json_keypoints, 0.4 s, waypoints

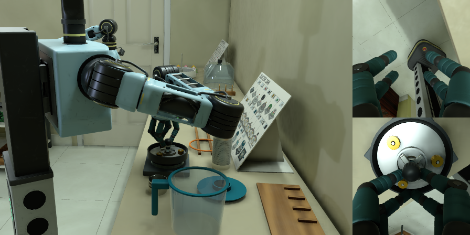R 315 -37 92, -1 5 -100, -96 -28 0, 17, tips 17 -16 130, 19 17 130, -19 6 127, -19 -6 127. L 289 393 214, 0 -1 -100, 47 -88 1, 42, tips 18 29 131, 19 -29 131, -19 -29 131, -19 29 131. Base. Camera -199 -992 521, 48 82 -31, 87 -50 2
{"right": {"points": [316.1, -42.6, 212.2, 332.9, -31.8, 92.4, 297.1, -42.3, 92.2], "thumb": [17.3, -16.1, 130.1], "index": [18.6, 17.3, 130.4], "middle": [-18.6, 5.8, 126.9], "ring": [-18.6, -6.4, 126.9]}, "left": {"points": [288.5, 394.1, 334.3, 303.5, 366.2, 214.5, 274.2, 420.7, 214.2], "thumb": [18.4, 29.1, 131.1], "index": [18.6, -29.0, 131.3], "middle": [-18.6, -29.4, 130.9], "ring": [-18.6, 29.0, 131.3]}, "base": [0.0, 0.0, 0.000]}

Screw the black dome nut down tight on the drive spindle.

{"right": {"points": [319.0, -45.5, 208.9, 330.2, -39.5, 89.0, 306.8, -40.2, 89.1], "thumb": [18.4, -5.0, 127.0], "index": [18.1, -0.3, 123.9], "middle": [-18.6, 1.9, 124.8], "ring": [-18.6, -1.9, 124.9]}, "left": {"points": [288.6, 392.7, 335.0, 303.8, 364.7, 215.1, 274.2, 419.8, 214.8], "thumb": [18.4, 29.1, 131.2], "index": [18.6, -29.2, 131.5], "middle": [-18.6, -30.0, 131.3]}, "base": [0.2, -0.2, 0.000]}
